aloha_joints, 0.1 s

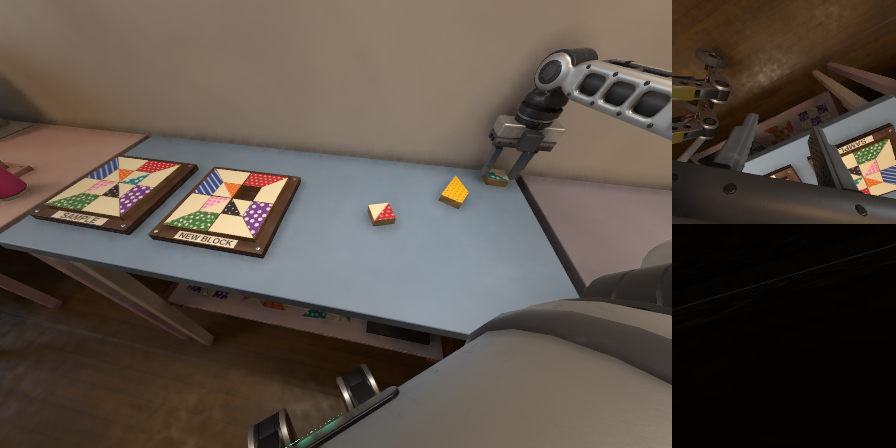R joints 108 88 -107 79 90 -91 29, 360 -585 30, 0 0 -100, -62 -79 0, 50. L joints -11 131 17 95 130 -88 118, 390 381 222, 1 0 -100, 97 22 1, 53. Torso joints 327. Base. Head -25 48. Camera 111 -33 349, 61 -28 -74, -42 -91 0
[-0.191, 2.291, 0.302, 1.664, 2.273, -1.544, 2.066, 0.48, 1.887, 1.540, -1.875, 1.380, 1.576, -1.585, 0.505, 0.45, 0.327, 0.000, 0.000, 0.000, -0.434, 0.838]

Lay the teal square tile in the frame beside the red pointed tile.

[-0.191, 2.291, 0.302, 1.664, 2.273, -1.544, 2.066, 0.48, 1.886, 1.539, -1.874, 1.381, 1.576, -1.584, 0.506, 0.32, 0.327, 0.000, 0.000, 0.000, -0.434, 0.838]
